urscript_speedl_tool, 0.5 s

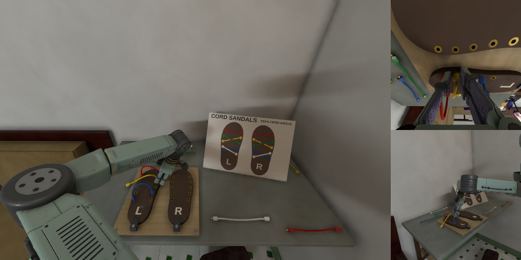R -161 556 447, -42 91 4, -5 3 -100, 20. Base. Camera 608, 0 54 84, 100 0 0

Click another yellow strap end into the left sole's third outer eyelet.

speedl(in_tool([0.013, 0.001, -0.038, 0.00, 0.00, 0.00]), a=5)
rq_move(213)
set_base([0.000, 0.000, 0.000])
